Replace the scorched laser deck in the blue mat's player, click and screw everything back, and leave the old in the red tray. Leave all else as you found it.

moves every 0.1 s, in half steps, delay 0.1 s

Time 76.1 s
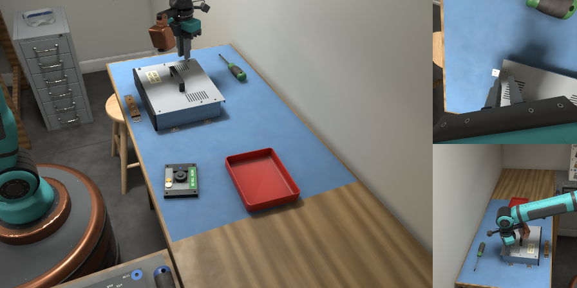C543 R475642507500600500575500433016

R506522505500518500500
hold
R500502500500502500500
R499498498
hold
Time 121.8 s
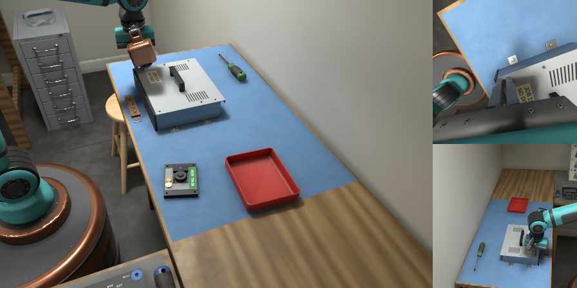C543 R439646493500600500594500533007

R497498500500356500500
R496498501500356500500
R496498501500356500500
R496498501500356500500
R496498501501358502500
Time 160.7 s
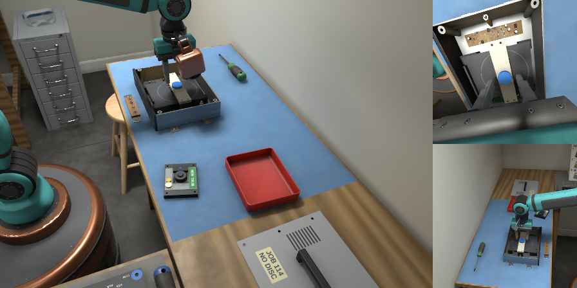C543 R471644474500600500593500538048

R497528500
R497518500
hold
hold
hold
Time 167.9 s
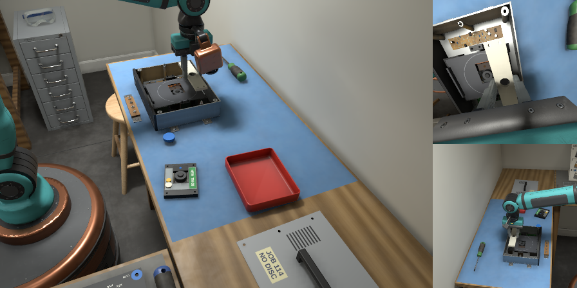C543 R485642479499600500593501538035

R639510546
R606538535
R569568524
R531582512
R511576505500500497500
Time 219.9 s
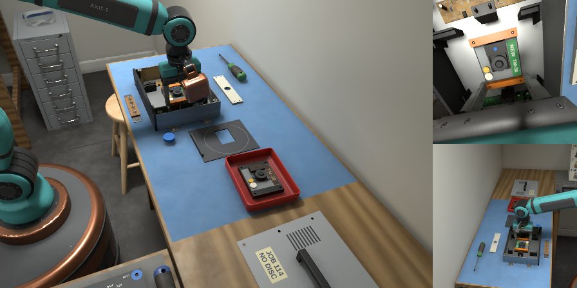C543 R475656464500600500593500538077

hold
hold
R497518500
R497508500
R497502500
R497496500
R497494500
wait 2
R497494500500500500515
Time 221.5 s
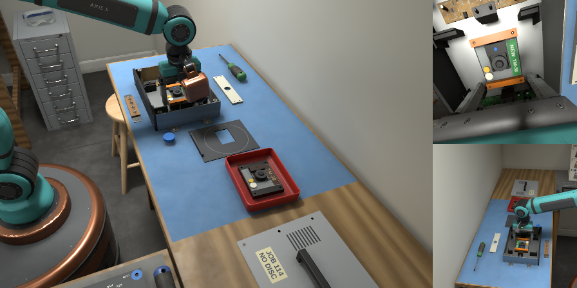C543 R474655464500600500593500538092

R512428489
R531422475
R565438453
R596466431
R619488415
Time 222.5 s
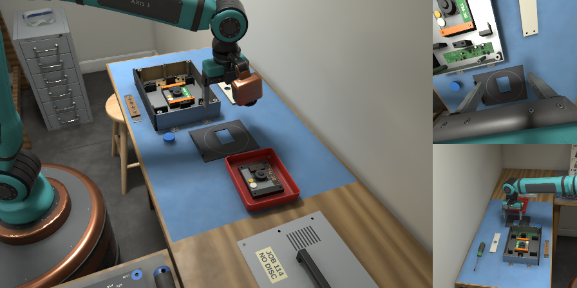C543 R508642440500600500593500538092

R547548466
R520554483
R504540495
hold
R498504501
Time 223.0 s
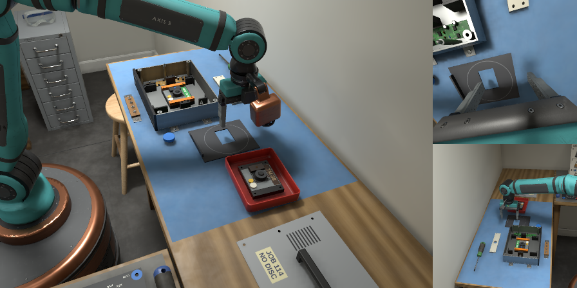C543 R516651434500600500593500538092

hold
hold
hold
R498510501500500500467
R498522501
R500534503
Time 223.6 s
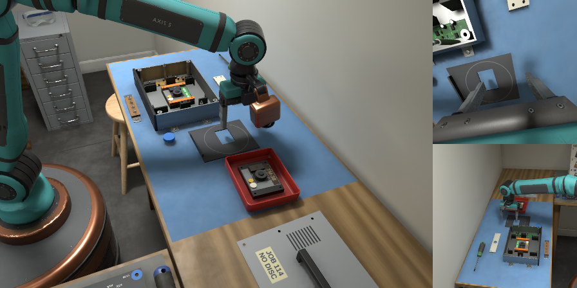C543 R517653434500600500593500538075

R498536501
R498532501
R497526500
hold
R498506501
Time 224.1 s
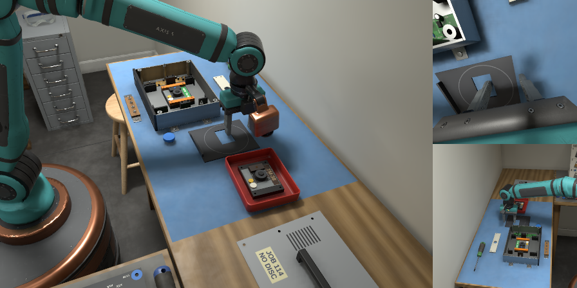C543 R517660434500600500593500538059

R498500501
hold
hold
R497498500500500500481
hold
hold
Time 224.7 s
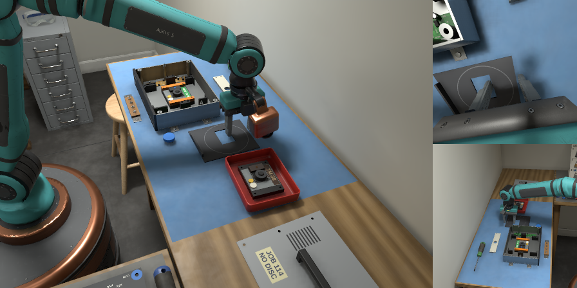C543 R517660435500600500593500538055

hold
R497494502
R497476502
R497450502
R494416505
R488396514
R466408542
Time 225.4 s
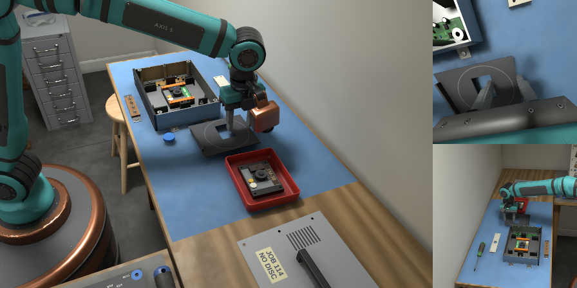C543 R516654435500600500593500538049

R444436570
R421470599
R407486614
R401494623
R399496624
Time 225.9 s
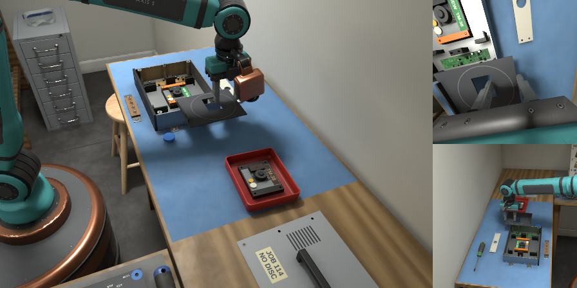C543 R505642449500600499593500538049

R401498626
R403500622
R414514606
R430528585
R457546553
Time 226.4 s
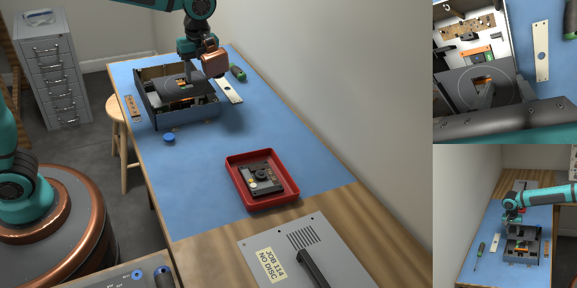C543 R485642475500600499593500538049

R477550526
R491538509
hold
hold
hold
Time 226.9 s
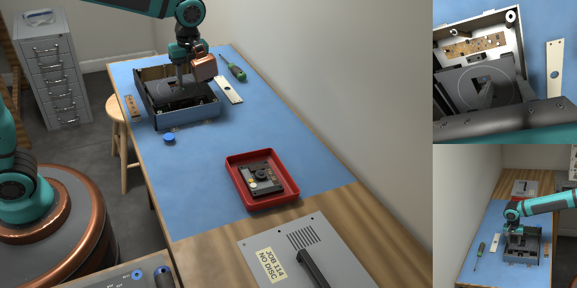C543 R479651482500600500593500538049

hold
hold
R499498498
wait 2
R499500498
R500504500
R500508500
R498510501
R497506500
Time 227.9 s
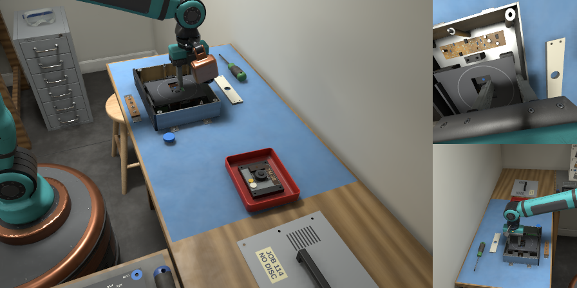C543 R480652481500600500593500538049

hold
R497502500500500500500
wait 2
R494502499
R493502497
hold
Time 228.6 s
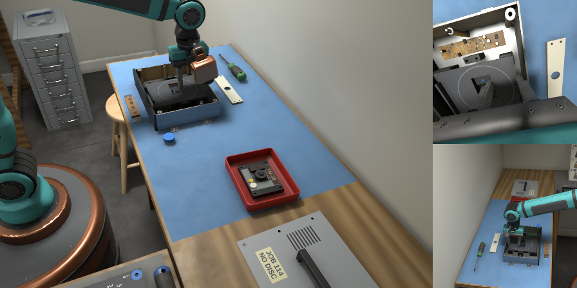C543 R480652482501600500593499537049

hold
hold
R497498500
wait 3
R497498500500500500510
hold
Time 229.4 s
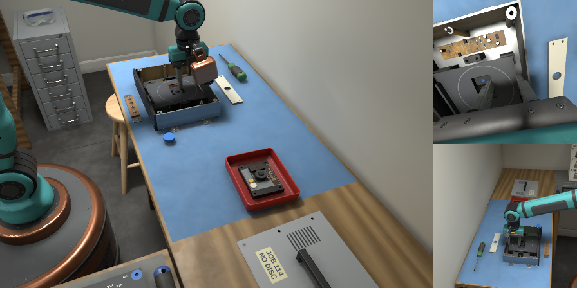C543 R480653481500600500593500538049

hold
hold
R500488500
R500470500
R508450501
R522436504
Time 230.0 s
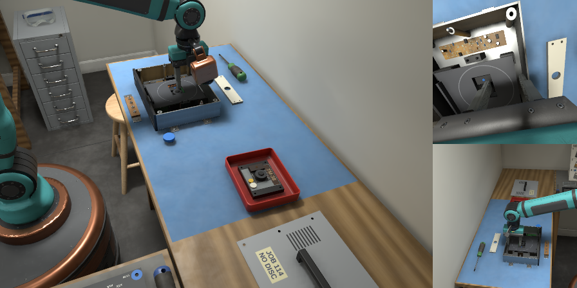C543 R480652481500600500593500538059

R551442510
R589456517
R628462524
R632490523
R616508520
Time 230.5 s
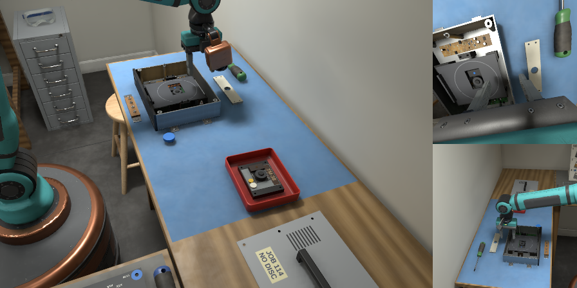C543 R492642484499600500593501538059

R589526515
R556542509
R526550506
R508542501
R500526500
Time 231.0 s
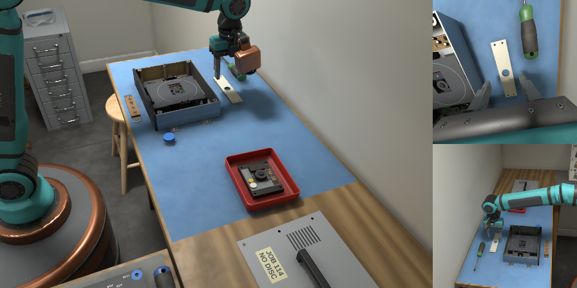C543 R510648487500600500593500538059

hold
hold
hold
hold
R497510500500500500493
R497524500
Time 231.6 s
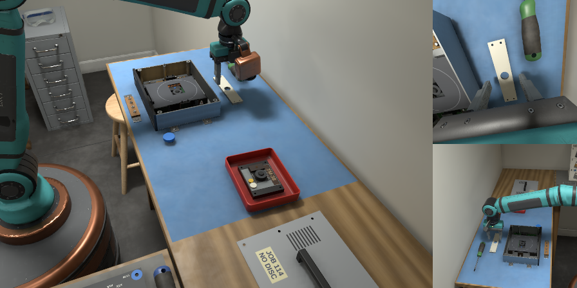C543 R510652487500600500593500538059

R497534500
R498536501
R498530501
R498526501
hold
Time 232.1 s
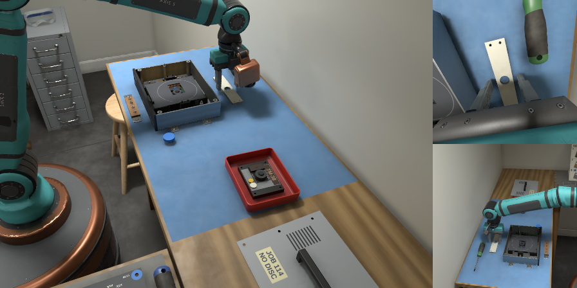C543 R510658487500600500593500538052

hold
hold
hold
R499498498500500500473
hold
hold
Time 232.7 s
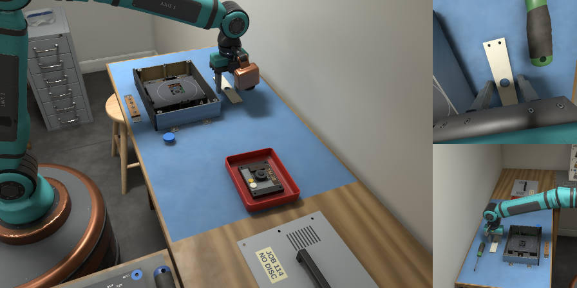C543 R510660487500600500593500538049

hold
R498486501
R498468501
R496440501
R492412499
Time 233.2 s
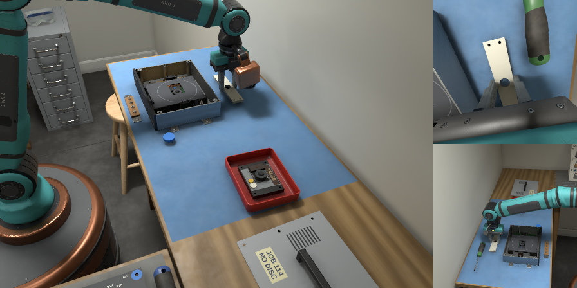C543 R510658487500600500593500538035

R475406493
R451420483
R417448473
R390472463
R370488460
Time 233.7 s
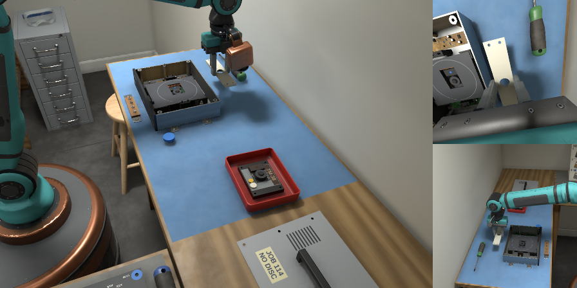C543 R501642484500600500593500538035

R362496456
R369500458
R387508463
R416518472
R448532483
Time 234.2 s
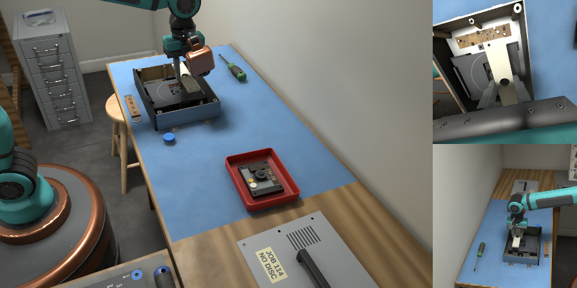C543 R477642476500600500593500538035

R475532493
hold
R497508500
hold
hold
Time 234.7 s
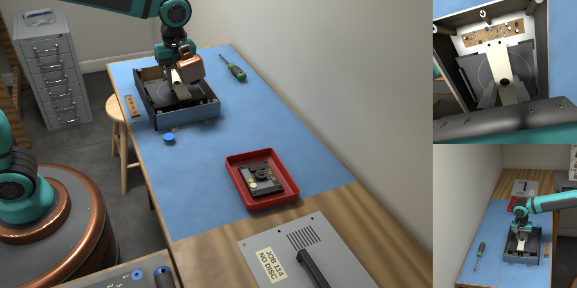C543 R471648474500600500593500538035

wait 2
R499498498
R499502498
R499506498
R497510500
R497510500
R497506500
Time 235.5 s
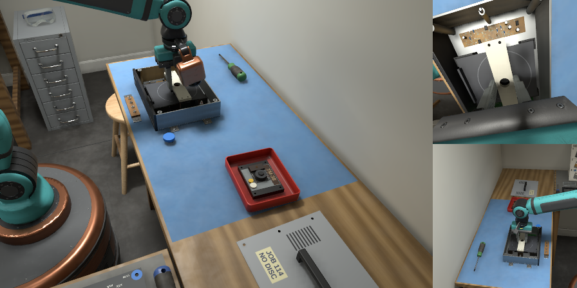C543 R471649474500600500593500538035

hold
hold
R497500500
R497504500
R497510500
R499514498
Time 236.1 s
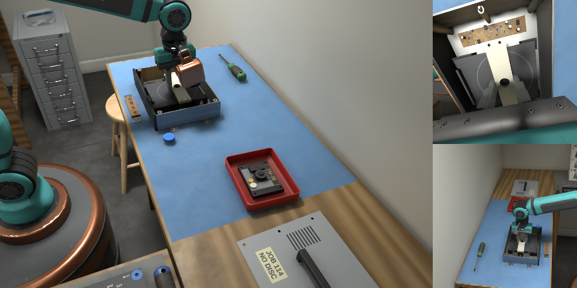C543 R471650474500600500593500538035

R499518498
R500524500
R498528501
hold
R497524500
R497516500
R497508500
R497502500
R497496500
R497494500
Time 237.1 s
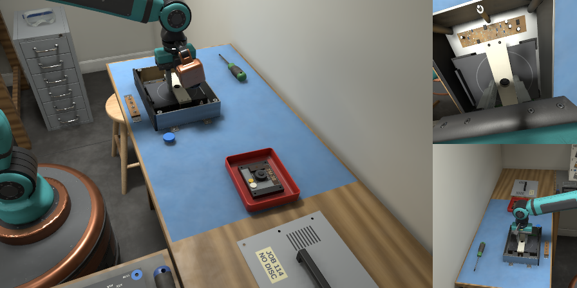C543 R471651474500600500593500538035

hold
hold
R497494500500500500517
hold
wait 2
R500494500
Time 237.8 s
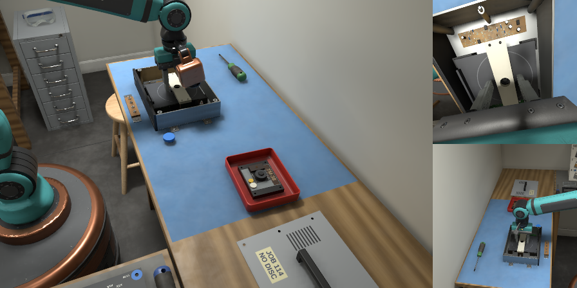C543 R470650474500600500593500538052

R499476498
R499454496
R497438475
R495436449
R495454410
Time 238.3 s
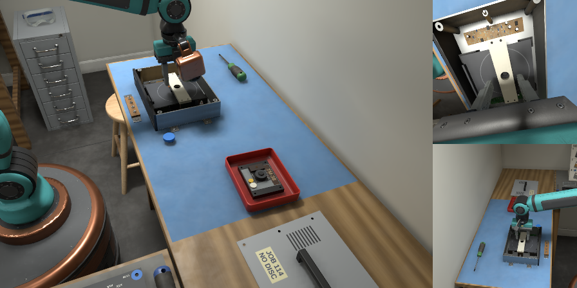C543 R471643472500600500593500538052

R494472379
R492490355
R491496347
R490498345
R490502352
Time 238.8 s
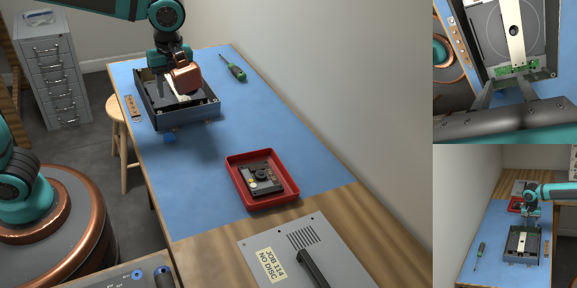C543 R470639445500600501593500538052

R491518378
R493536409
R496552446
R497556475
R497542492
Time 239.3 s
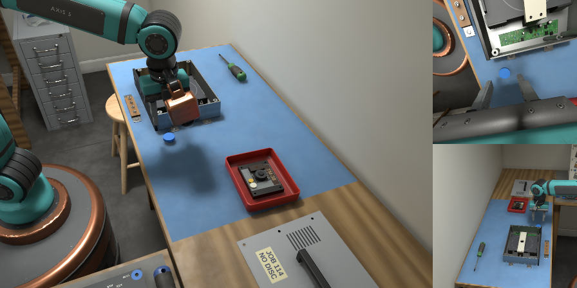C543 R469645424500600501593500538052

R497520500
hold
hold
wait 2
R498510501500500500496
R498524501
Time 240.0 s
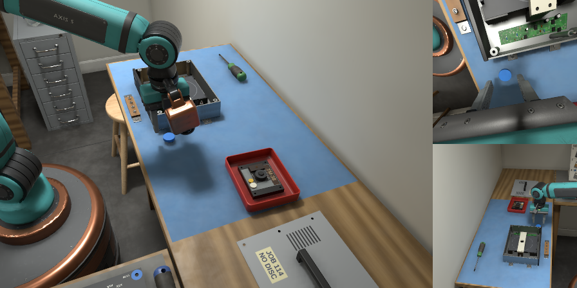C543 R469649424500600500593500538052

R498536501
R499536498
R497532500
R497526500
hold
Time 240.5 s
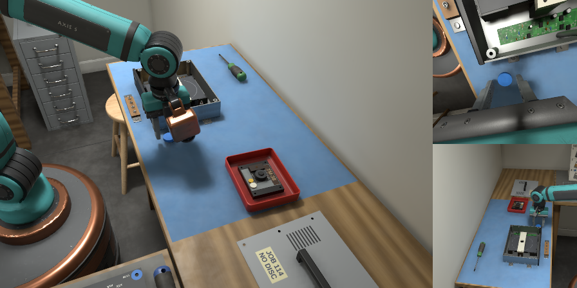C543 R469656424500600500593500538048

R498506501
hold
hold
hold
R497498500499500498474
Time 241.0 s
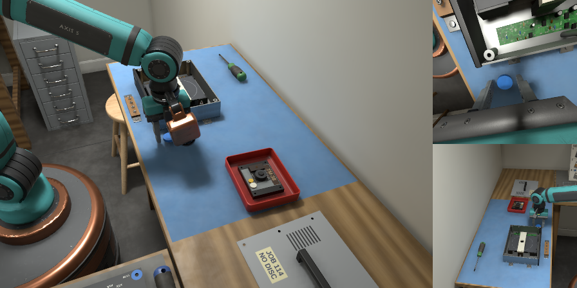C543 R469658424500600500593500538048

hold
hold
hold
R498494501
R498476501
R498450501
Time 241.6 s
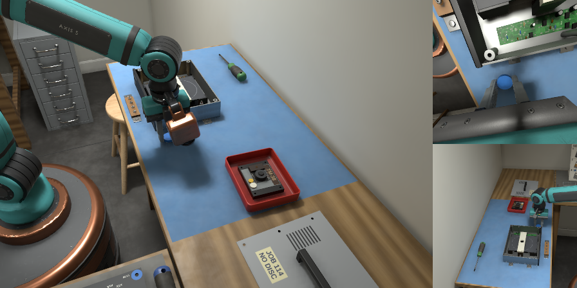C543 R469658424500600500593500538030

R497418507
R498400518
R500414554
R502442592
R503472628
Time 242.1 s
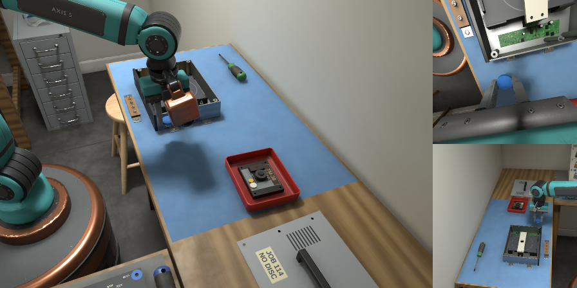C543 R469643426501600500593500537030

R505488647
R503496655
R504498657503500500500
R503502645
R502510626
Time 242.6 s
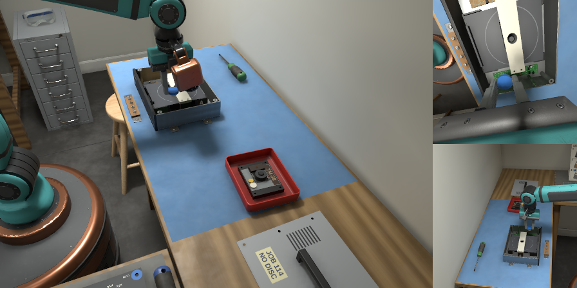C543 R470640456500600499593500538030

R501524588
R499536550
R498530521
hold
R498504501
